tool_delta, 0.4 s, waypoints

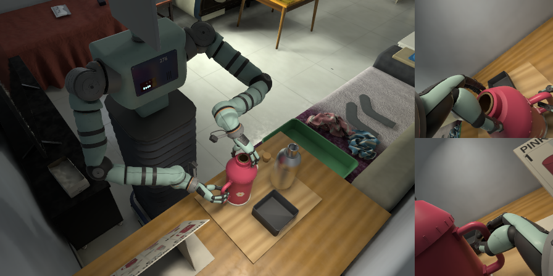R 90 992 588, 93 26 26, 27 0 -96, 5, tips 13 30 105, 18 48 105, 3 48 105. L 149 860 649, 0 100 1, -86 0 51, 68, tips 13 1 104, 18 -79 106, 3 -79 106. Base. Camera 1924, 1 75 66, 100 -2 0

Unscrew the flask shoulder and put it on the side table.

R500499501500500500499t500501500m500499500 L499500500499500588499t500500500m500499500 B500500500
